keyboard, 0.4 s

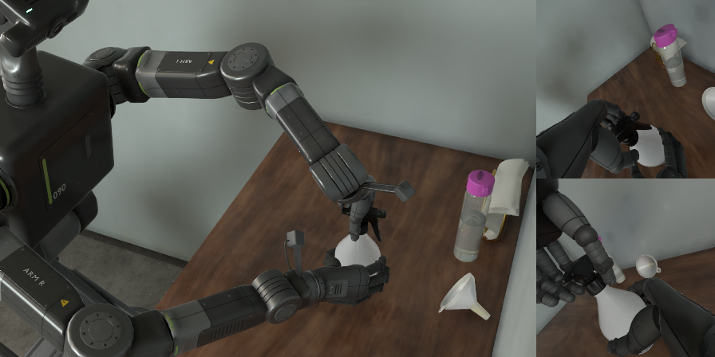R 134 924 879, 29 39 88, 95 0 -31, 80, tips 15 0 125, 21 94 126, 4 94 125, -13 92 122, -27 92 108. L 134 833 879, 0 100 0, -34 0 -94, 44, tips 15 -17 124, 21 -77 125, 4 -76 125, -12 -77 122, -28 -79 110. Camera 990, -3 63 77, 100 4 0

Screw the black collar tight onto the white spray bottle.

R> x15 L> f1 x3 thumb 0 -3 0 index 0 2 -1 middle 0 4 0 ring 0 3 0 little 0 1 0
